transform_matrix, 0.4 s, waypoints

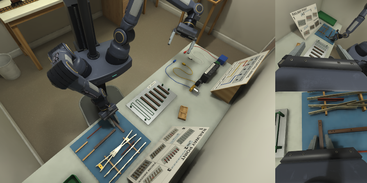R 459 -79 30, 60 16 -78, 26 -97 0, 27. L 378 378 407, 47 -71 -52, -74 -64 20, 110. Base. Camera 842 -231 1015, -44 34 -83, 52 85 7
right matrix: 0.755 0.260 0.602 0.459 0.202 -0.966 0.163 -0.079 0.624 -0.001 -0.781 0.030; gripper: 0.027
left matrix: 0.477 -0.745 0.467 0.378 -0.293 -0.635 -0.715 0.378 0.829 0.204 -0.521 0.407; gripper: 0.110
base: 0.000 0.000 0.000

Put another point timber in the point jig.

right matrix: 0.755 0.260 0.602 0.459 0.202 -0.966 0.163 -0.079 0.624 -0.002 -0.781 0.029; gripper: 0.000
